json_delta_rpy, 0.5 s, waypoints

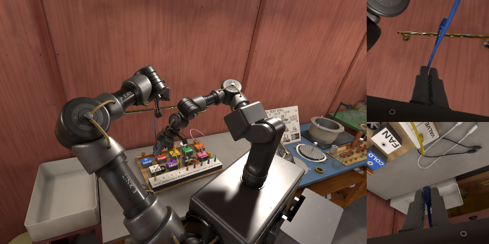R 548 -44 253, 28 41 -87, -83 56 0, 11. L 562 -64 546, 58 -60 -54, 72 70 -1, 3. Camera -86 460 922, 58 -63 -51, -70 -71 7

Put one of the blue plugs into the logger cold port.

{"right": {"position": {"x": -29.7, "y": -94.8, "z": -48.8}, "rotation": {"roll": -3.3, "pitch": 2.1, "yaw": 0.3}, "grip": 0.00}, "left": {"position": {"x": -16.3, "y": -52.6, "z": -72.1}, "rotation": {"roll": 0.1, "pitch": -0.1, "yaw": 0.1}, "grip": 0.00}}
